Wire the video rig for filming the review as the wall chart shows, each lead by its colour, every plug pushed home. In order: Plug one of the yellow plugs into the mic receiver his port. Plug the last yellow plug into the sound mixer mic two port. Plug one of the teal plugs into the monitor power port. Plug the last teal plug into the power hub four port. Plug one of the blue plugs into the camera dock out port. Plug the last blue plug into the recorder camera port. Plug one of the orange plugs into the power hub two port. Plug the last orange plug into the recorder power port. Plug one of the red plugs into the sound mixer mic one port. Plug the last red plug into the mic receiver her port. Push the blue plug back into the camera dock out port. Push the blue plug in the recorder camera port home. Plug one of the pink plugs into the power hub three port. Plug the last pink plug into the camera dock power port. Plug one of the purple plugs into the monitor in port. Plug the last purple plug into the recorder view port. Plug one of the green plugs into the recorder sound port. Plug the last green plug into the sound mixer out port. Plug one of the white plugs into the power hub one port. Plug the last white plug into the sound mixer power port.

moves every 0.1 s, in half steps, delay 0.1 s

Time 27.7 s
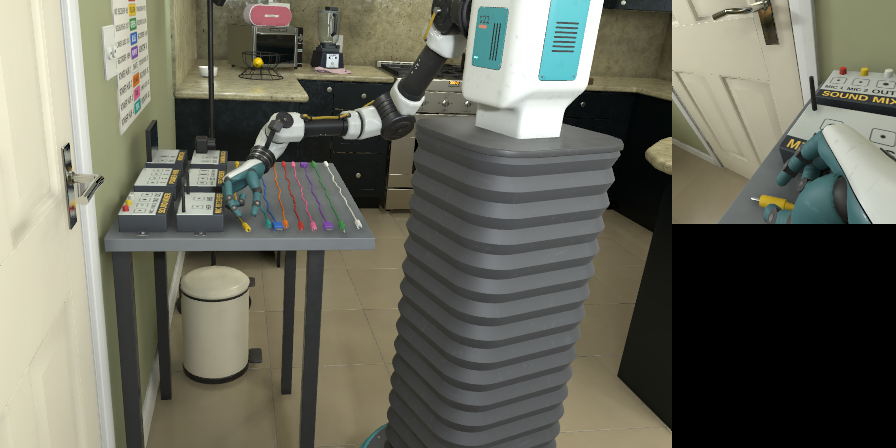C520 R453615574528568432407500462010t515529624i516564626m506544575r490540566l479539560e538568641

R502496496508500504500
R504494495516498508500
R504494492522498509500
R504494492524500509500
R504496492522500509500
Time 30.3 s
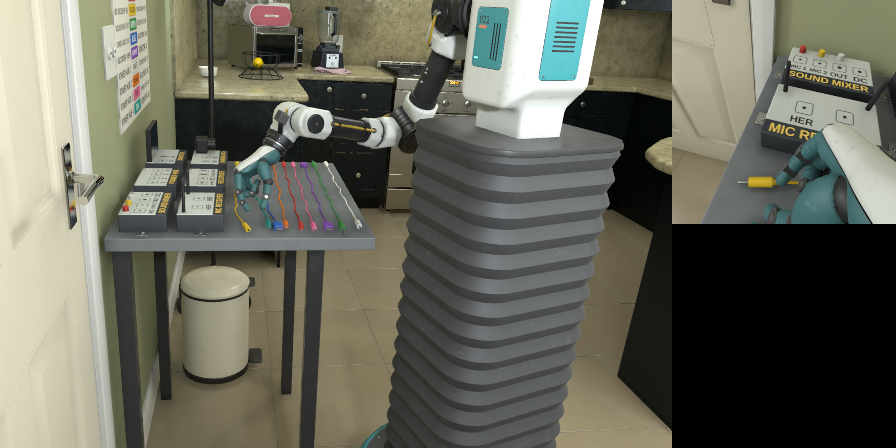C520 R458613578516587454401515494010t515529624i516564626m506544575r490540566l479539560e548575635

R502518499506512495500
R502522499505508496500
R502522499503506498500
R500518497
R500514497500502500500
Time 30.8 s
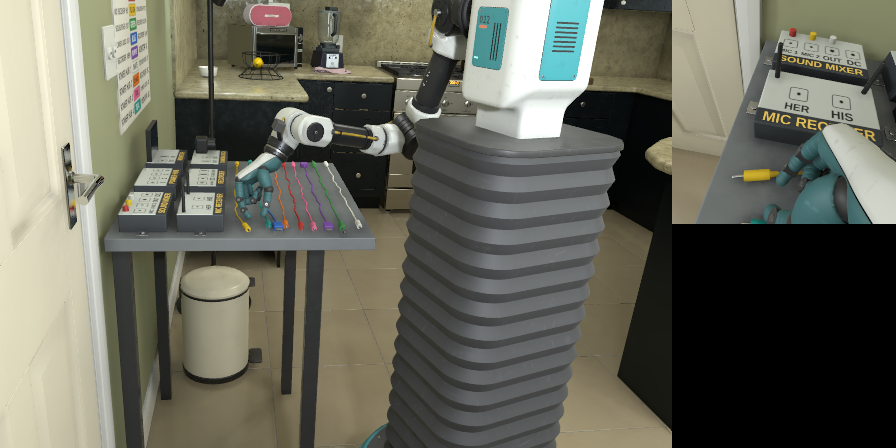C520 R458618578516589456402519502010t515529624i516564626m506544575r490540566l479539560e550578629

R500512497
R498510497
R494504495
R487500492
R484498492i499501500
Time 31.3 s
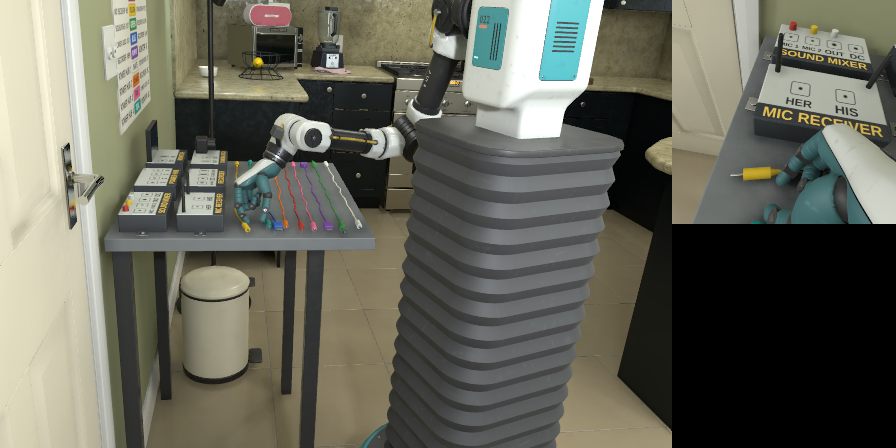C520 R457620578516589456402519503010t515529624i516564625m506544575r490540566l479539560e550579627

R486496491
R492486493
R499474496
R502462499497494502500
R502460499495488504500
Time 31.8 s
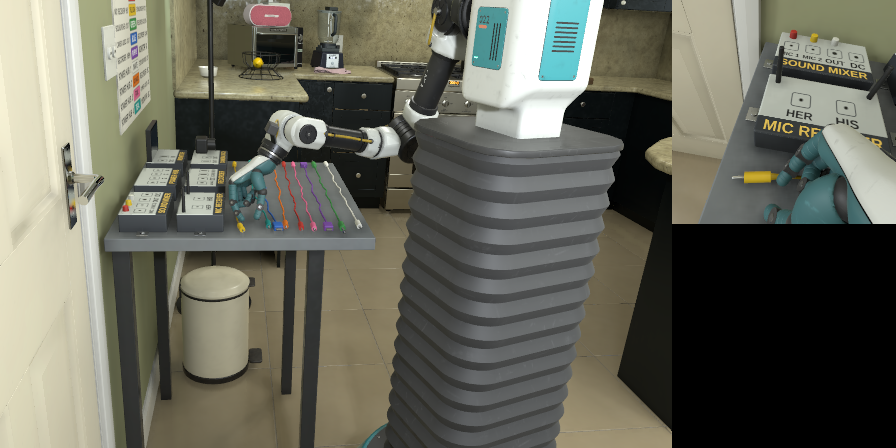C520 R455617576516588456402518502010t515529624i515564625m506544575r490540566l479539560e548579625

R499468498495484506500
R496482495492482506500
R497494492490480507500
R496500491490480507500
R496502491492482509500
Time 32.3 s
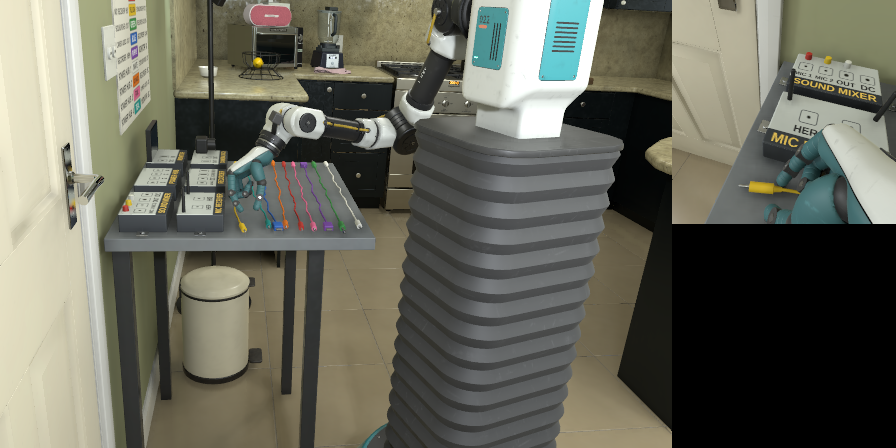C520 R454613576518587453402513487010t515529624i515564625m506544575r490540566l479539560e545576632

R496502491493482508500
R497502492492482506500
R496502491490482507500
R497504492490482507500
R497504492493482508500
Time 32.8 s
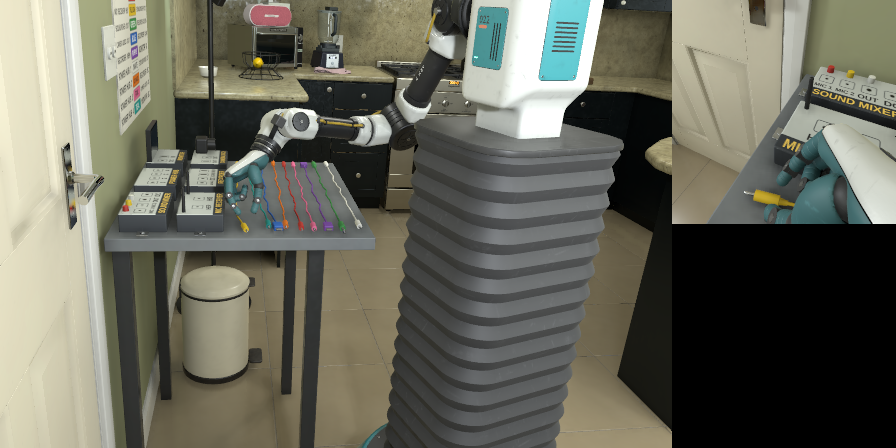C520 R453614574520584450404505471010t515529624i515564625m506544575r490540566l479539560e542574635

R497502492495484506500
R497500492495486506500
R499498496495492504500
R500498497
hold
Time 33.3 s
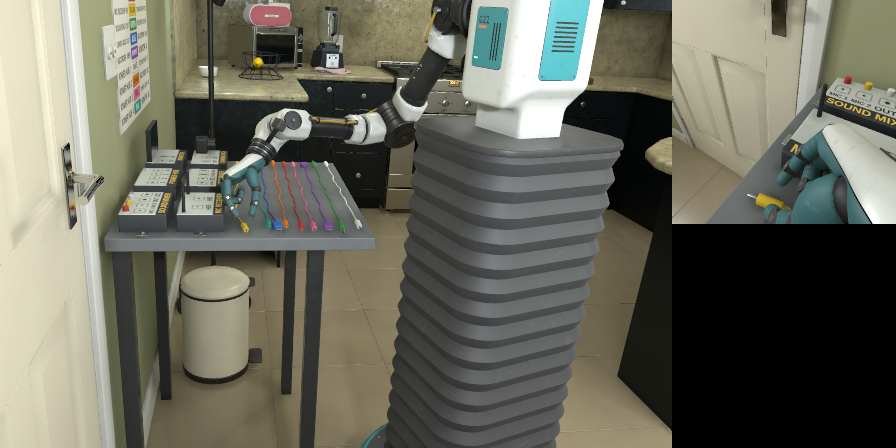C520 R453615572522583448408499460010t515529624i515564625m506544575r490540566l479539560e540573635

hold
hold
R502498496502500499500
R504498492
hold
hold
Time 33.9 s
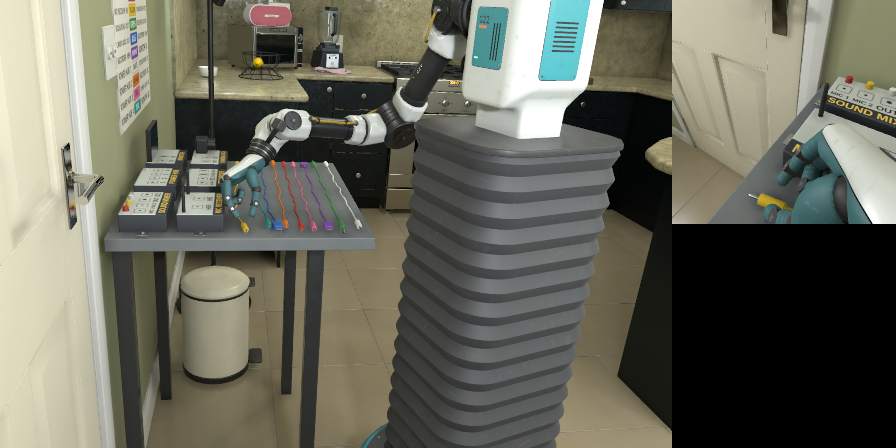C520 R453615572522583449408500460010t515529624i515564625m506544575r490540566l479539560e540573635

hold
R508498501500504500500
R515498504500508500500
R515498504
R507496500
hold
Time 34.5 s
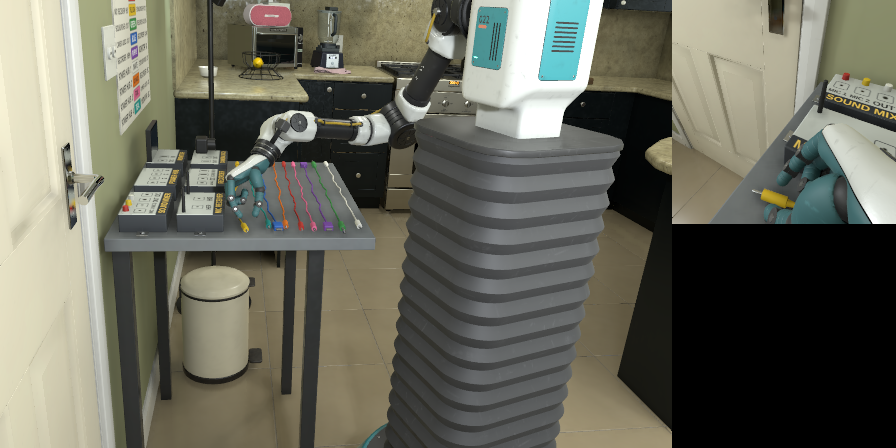C520 R455615572521583448407500464010t515529624i515564625m506544575r490540566l479539560e543573636

hold
hold
R498508494
R494518492500502500500
R493522490
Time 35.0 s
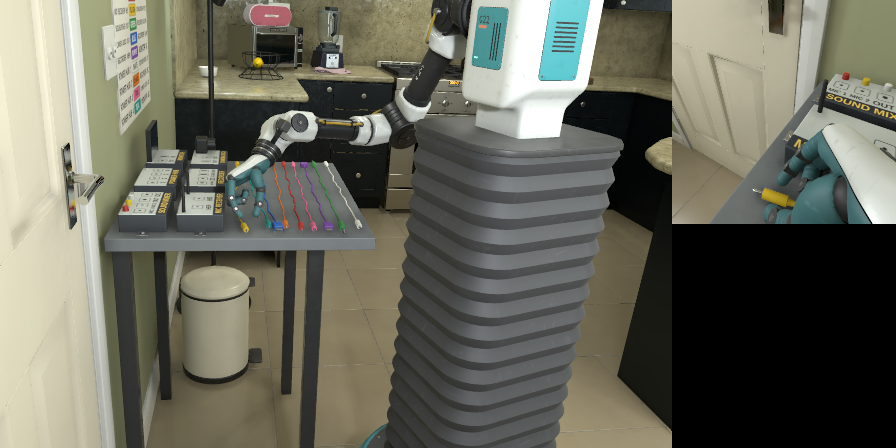C520 R455615572520583448407500464010t515529624i515564625m506544575r490540566l479539560e543573636

R495520494
R498514497
R502512499500502500500
R502508499
R502510499
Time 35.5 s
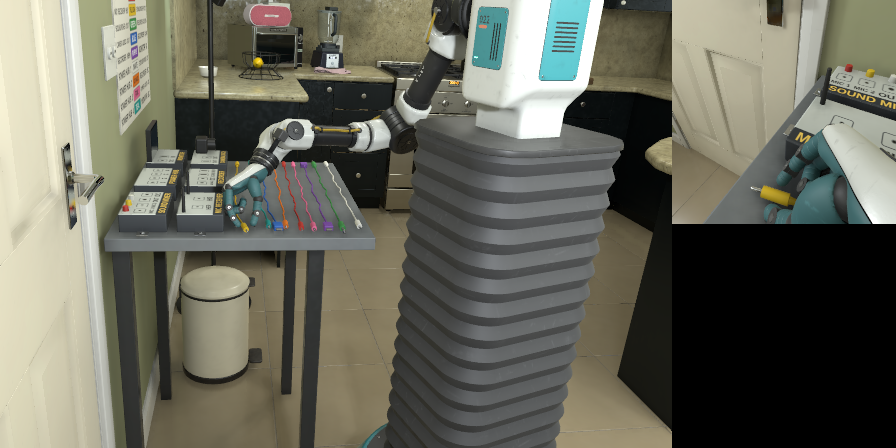C520 R454620571520583447406500465010t515529624i515564625m506543574r490540566l479539560e543575632

hold
hold
Rt499505500i500495500
R499504498502500499500
Ri501494500
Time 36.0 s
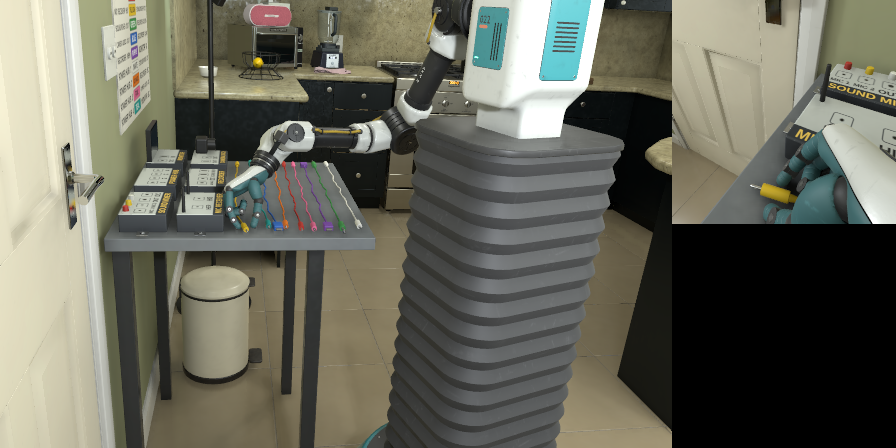C520 R454621571519583447406500465009t516529624i515564626m506544574r490540566l479539560e543576631

Rt499505500i501494500
Ri501494500
Rt499505500
Rt499504498i501495498l500500499
Rt499508497i501491496m500500498r500501498l500500498
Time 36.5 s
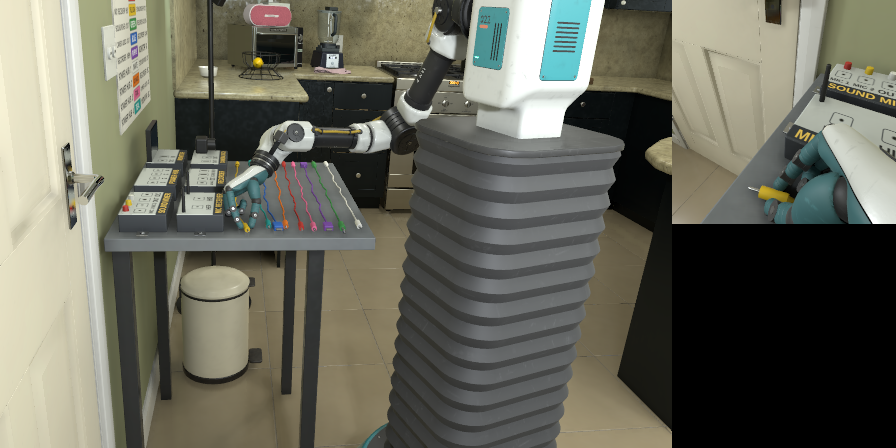C520 R454621571520583447406500465001t516534625i516557627m506543574r490540566l479539560e543576631

R500504497t499510496i501490496m500500497r500500497l500500497
Rt499510497m500500497r500500497
Rm500500497r500500497l501500497
R502498499m500500497r500500497
R502494499
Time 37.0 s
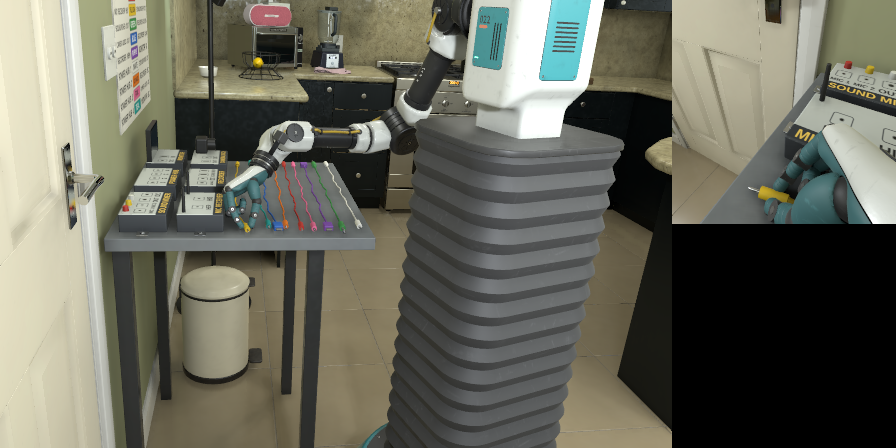C520 R453621571520583447406500465000t517534624i516556625m506543570r490540562l479539556e543576631

R500490497m500500497r500500497l500500498
R500484497t500507498i501494498m500500497l500500498
R500480497t500505499i500496499m500500497r499501498l500501499
R502480499m500501499r499502500
R502484499i501496499m500500501
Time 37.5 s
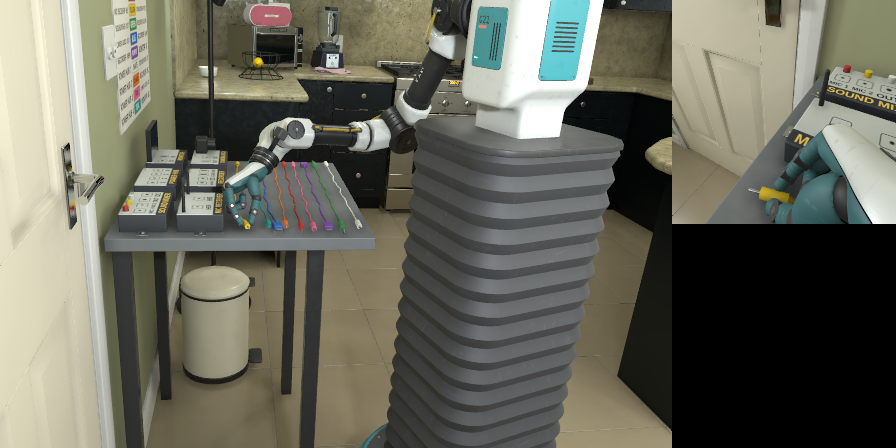C520 R453619571520583448406500465001t515534624i516557626m506544566r490540558l479540553e542575632

Rr500501501l500500501
hold
hold
R500474497
R498448497500500503500
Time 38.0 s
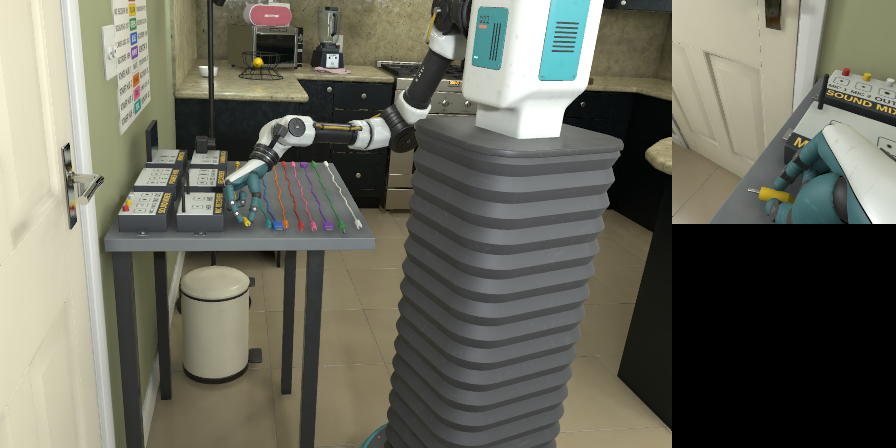C520 R453617571520583448406501465001t515534624i516557626m506544567r490542560l478540554e542574633

R484432495497498510500
R468434497493498518500
R450456513487498525500
R442480536485498529500
R451496575489498526500t501505498i500495498m500500501r500500501
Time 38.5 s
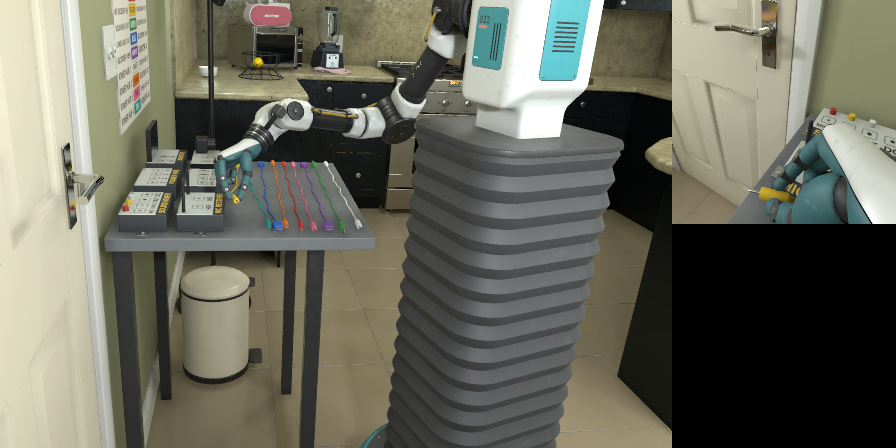C520 R446605572510581443408486464001t515535624i516557626m506544567r490542560l478540554e539570638

R468498600493498518500t502506498i501494498
R482500612494500512500t502507498i501493498m500500499r500500499
R488498607494500512500t501504499i501495499r500500499
R487498605496500511500m500501500
R484496602496500511500m500500501r500500501
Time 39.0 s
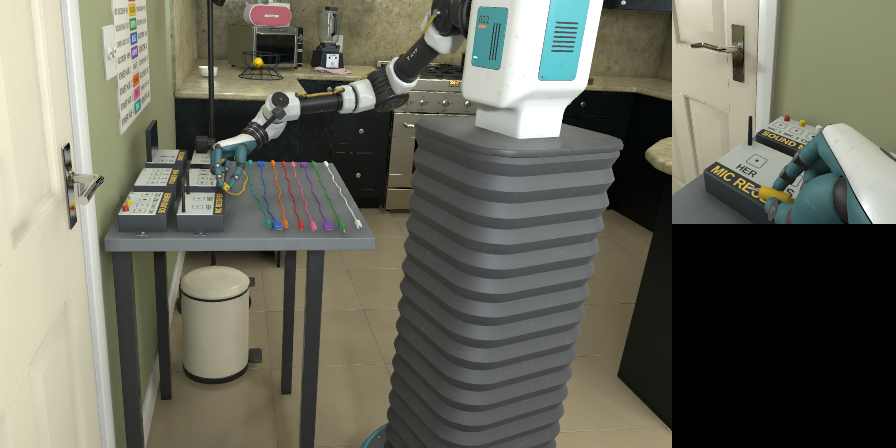C520 R438605597499579438411471465001t517535624i516557626m506544567r490542560l479540554e534554655

R485496596494498509500
R486494591494498509500
R490504570496498508500
R495518544
R500522517498500501500
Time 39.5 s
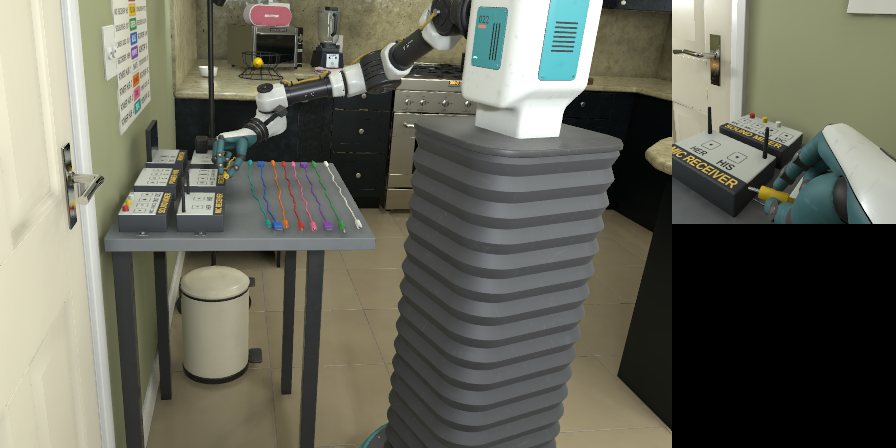C520 R434606619493576435414463465001t517534624i516557626m506544568r490542560l479540554e529544660

R501510504
hold
hold
hold
hold
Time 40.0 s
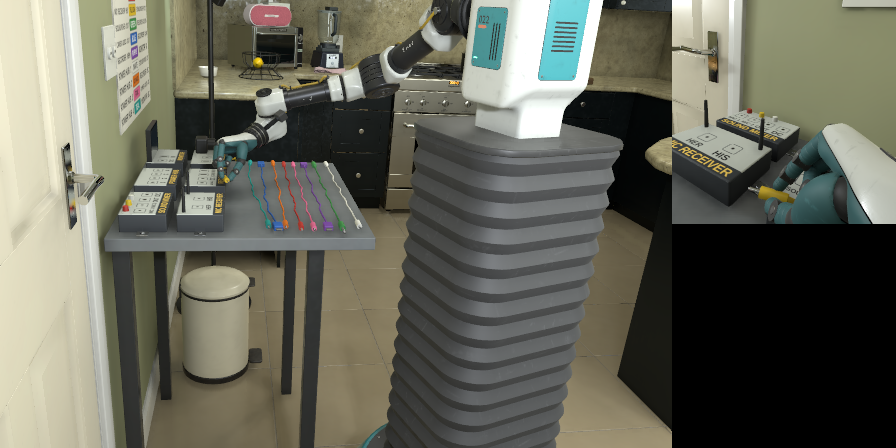C520 R434608621493576435414463466001t517534624i516557626m506544568r490542560l479540554e528546658

hold
R502496496
hold
R503496498
hold
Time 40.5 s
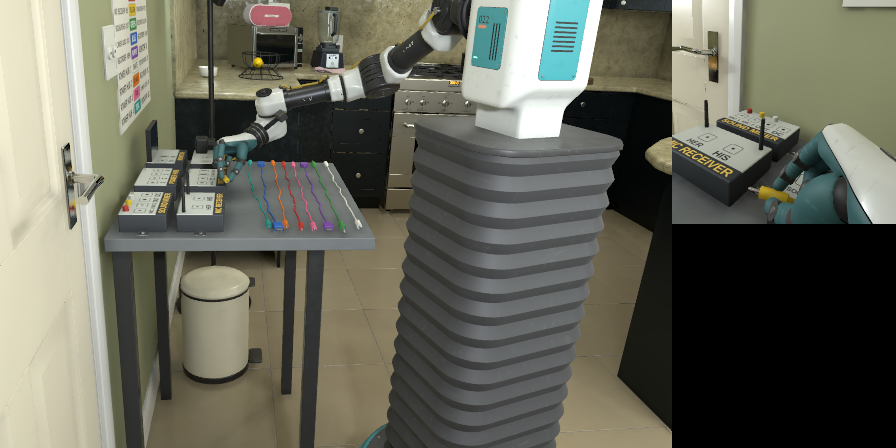C520 R434608620493576435414463466001t517534624i516557626m506544568r490542560l479540554e528546658

hold
hold
hold
hold
R500498497501498502500
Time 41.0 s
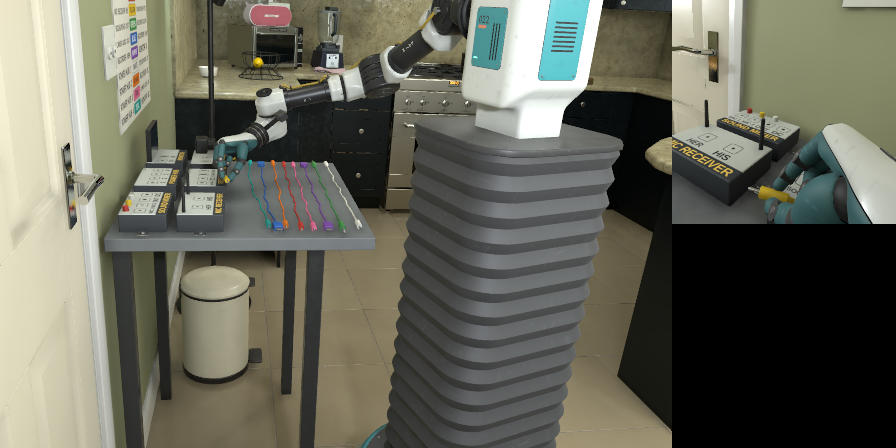C520 R434608620493576435414463466001t517534624i516557626m506544568r490542560l479540554e528546658

R498500497501496502500
R496502495501494502500
R498502497
R498502497501496502500
R499502498503496500500
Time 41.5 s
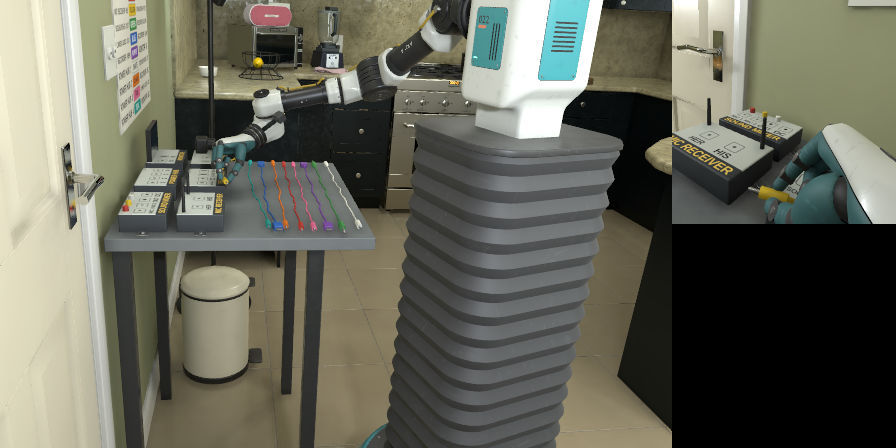C520 R433609620495576435415462463001t517534624i516557626m506544568r490542560l479540554e527548656

R499502496503496500500
R500502497
hold
R502498499
hold
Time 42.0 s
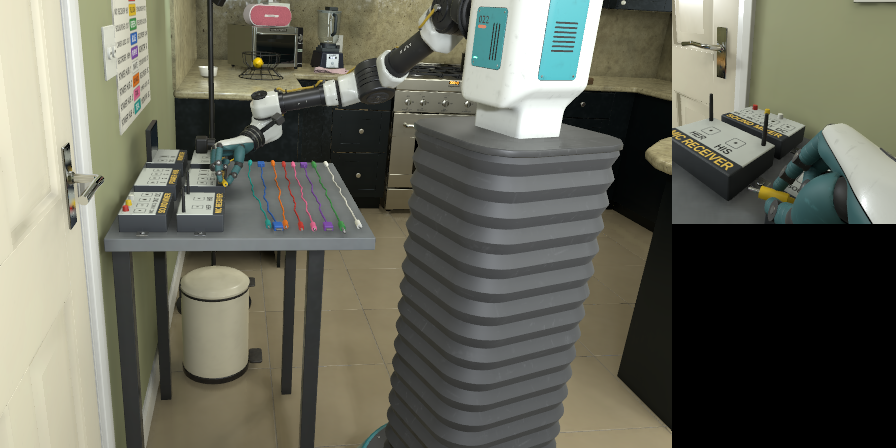C520 R433611620496577436416463460001t517534624i516557626m506544568r490542560l479540554e525549654

hold
hold
Rt500502499i500497499
Rt500501500i500499500
Rt500498500i500502500
Rt500497500i500503500
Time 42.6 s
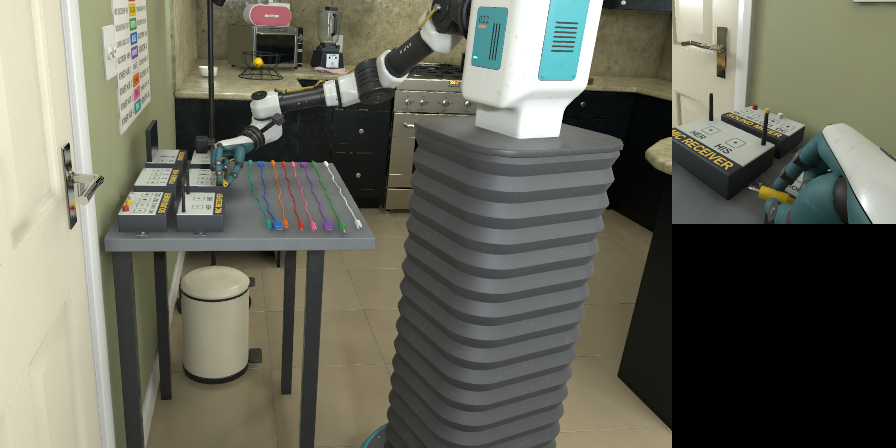C520 R433611620496577436416463460002t517534624i516557626m506544568r490542560l479540554e525549654

hold
Rt500499500i500503500
Rt499502500m500500502r500500502l500500502
Rt499502500m500501503r500498503
Ri499500500m500501503r500498503
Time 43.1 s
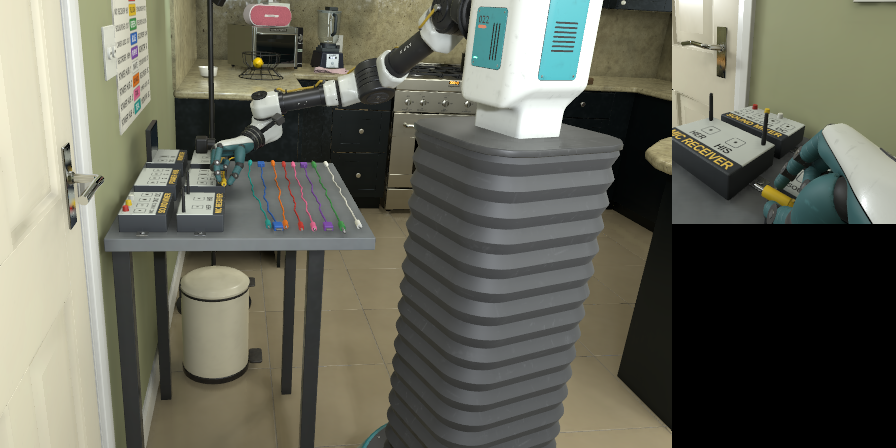C520 R433611620496577436416463460006t516532624i516561626m506544568r490541561l478540555e525549654

R500498497m500500502r500499503l500500502
R500500497m500500502
R499502496l500500502
Rt499500500m500500502r500500501
hold
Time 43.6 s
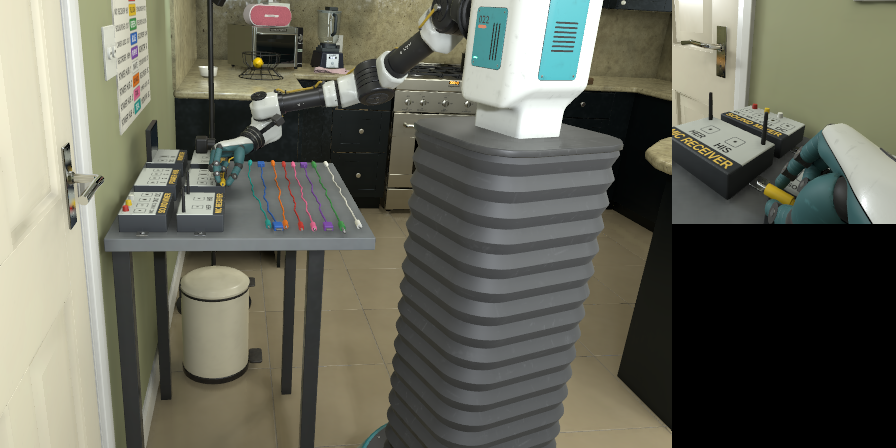C520 R433611620496577436416463460005t516533624i515561626m507544572r490540565l478540558e525550653

Rl501499501
R502496499m500499501
hold
Rt499499500i500501499
R502496499t499498500
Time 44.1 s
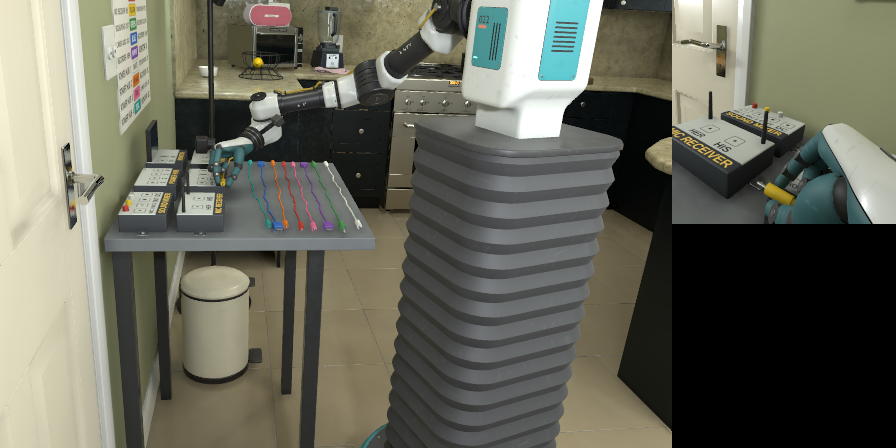C520 R433612620496577436416463460004t515533624i515561626m507543574r490540566l479539559e525550653

R500496500i500502500
R500496503t500499500
R500496503
hold
Rt500501500
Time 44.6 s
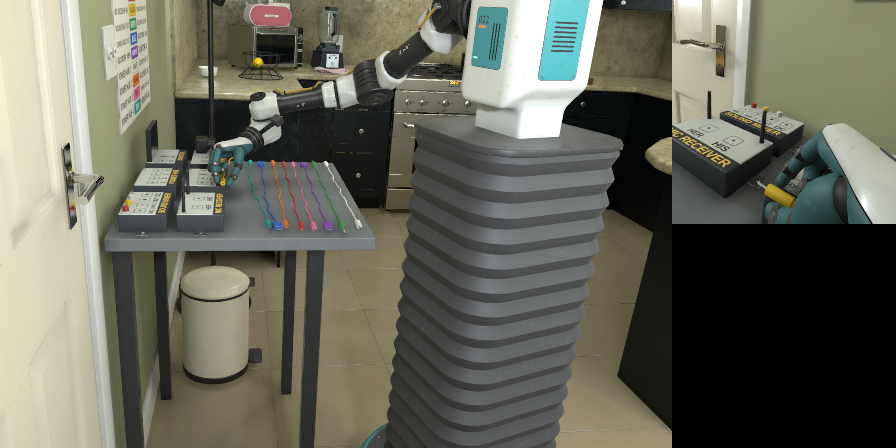C520 R432612621496577436416463460007t515531624i516562626m507543574r490540566l479539559e524550652

hold
hold
hold
hold
hold
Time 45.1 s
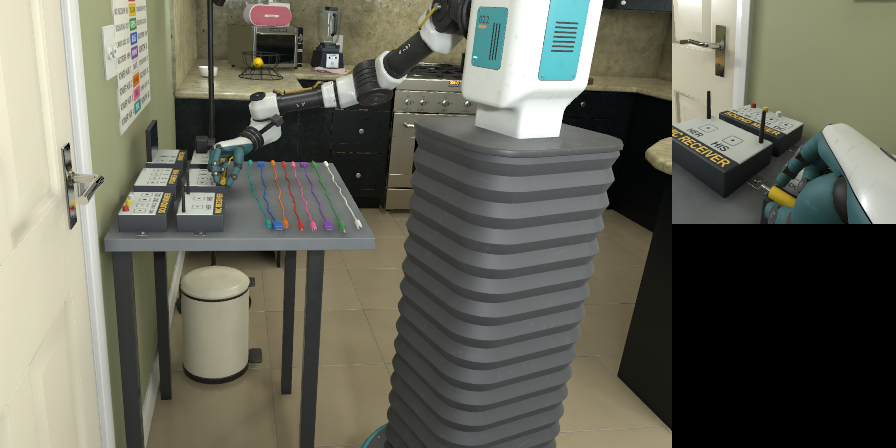C520 R432612621496577436416463460007t515531625i516562626m507543574r490540566l479539559e524550652

hold
hold
hold
hold
hold
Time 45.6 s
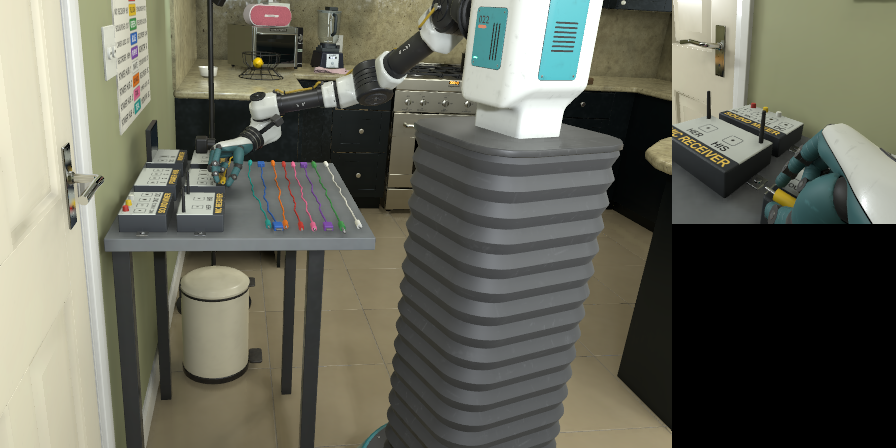C520 R432612621496577436416463460007t515531625i516562626m507543574r490540566l479539559e524550652

hold
hold
hold
hold
hold
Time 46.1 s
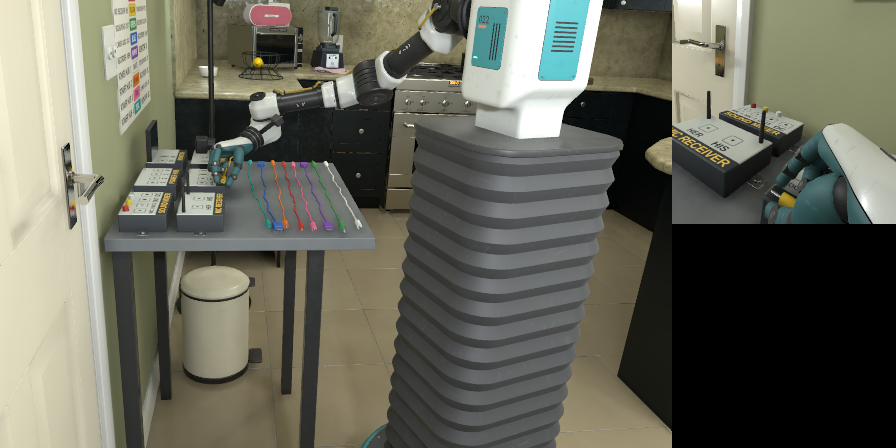C520 R432612621496577436416463460007t515531625i516562626m507543574r490540566l479539559e524550652

Rt501501499
hold
hold
R500496500t500501500
R498494504
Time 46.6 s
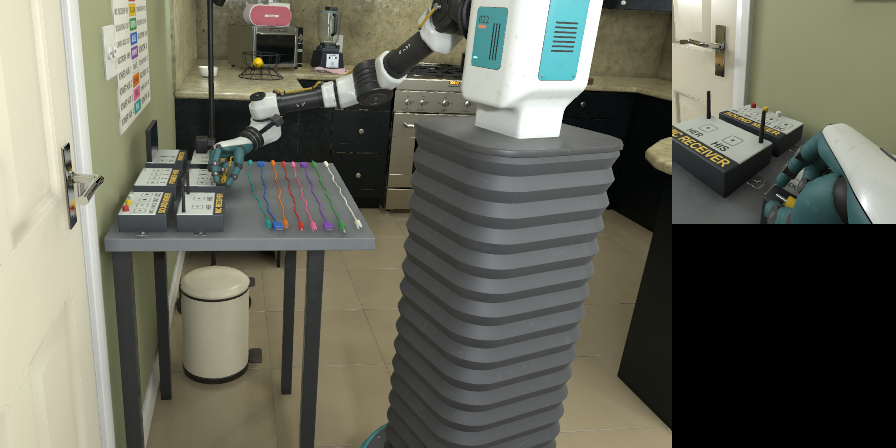C520 R432612621496577436416463460007t516532624i516562626m507543574r490540566l479539559e524550652

R498494507t499501500
R499494506t499501500
R500496503
hold
Rt498501500
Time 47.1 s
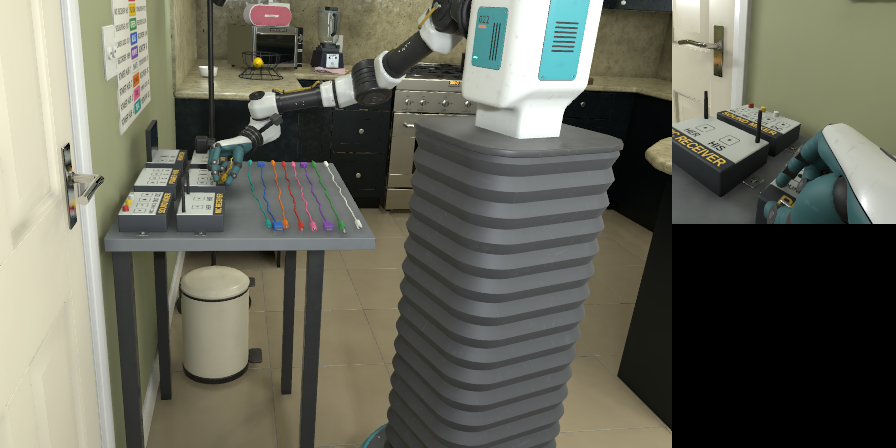C520 R431611622496577436416463460007t516531624i516562626m507543574r490540566l479539559e523550652

Rt498502500
hold
hold
hold
Rt497502499
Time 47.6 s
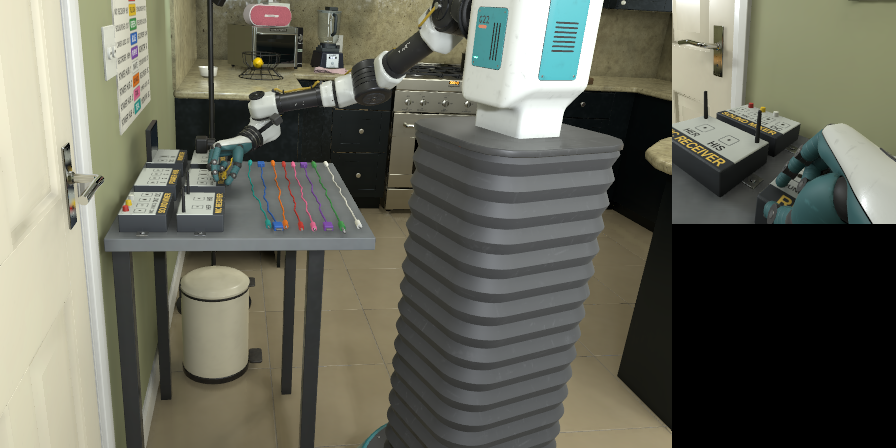C520 R431611622496577436416463460007t516531625i516562626m507543574r490540566l479539559e523550652

hold
hold
hold
hold
hold
